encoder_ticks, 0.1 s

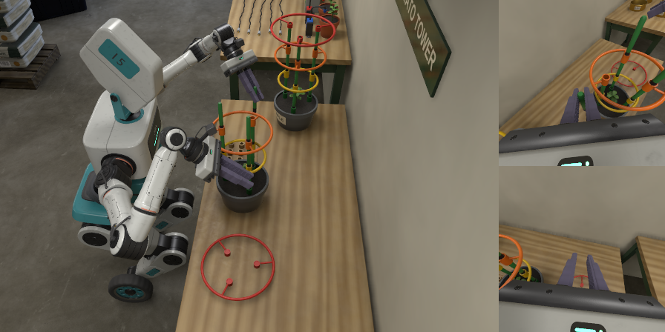R joints 117 65 -65 114 -97 97 46, 490 -316 421, 77 0 -64, 0 -100 0, 25. L joints 105 43 -59 97 -82 84 14, 520 100 401, 48 -53 -70, -74 -68 1, 13. Torso joints 116. Base. Camera 507 -1111 1333, -1 68 -73, 100 1 -1
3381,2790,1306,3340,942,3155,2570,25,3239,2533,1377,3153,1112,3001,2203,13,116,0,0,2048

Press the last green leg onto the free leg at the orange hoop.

3381,2791,1306,3340,943,3154,2570,25,3305,2449,1375,3034,1108,3040,2189,0,116,0,0,2048
